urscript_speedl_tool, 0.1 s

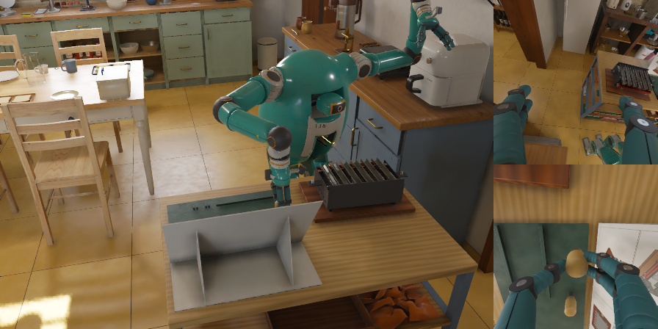R 82 821 1142, 0 100 0, 27 0 -96, 22, tips 0 -20 145, 12 20 147, -12 19 146. L 754 511 1790, 12 65 -75, -96 -12 -26, 126, tips 0 75 145, 12 -74 147, -12 -74 147. Base. Camera 940, -1 51 86, 100 3 0

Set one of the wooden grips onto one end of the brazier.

speedl(in_tool([0.121, -0.020, -0.072, 0.00, 0.00, -0.26]), a=5) # right
rq_move(240) # right
set_thumb([0.000, 0.000, 0.000]) # right
set_index([0.000, 0.000, 0.000]) # right
set_middle([0.000, 0.000, 0.000]) # right
speedl(in_tool([0.000, 0.000, 0.000, 0.00, 0.00, 0.00]), a=5) # left
rq_move(0) # left
set_thumb([0.000, 0.000, 0.000]) # left
set_index([0.000, 0.000, 0.000]) # left
set_middle([0.000, 0.000, 0.000]) # left
set_base([0.000, 0.000, 0.00])
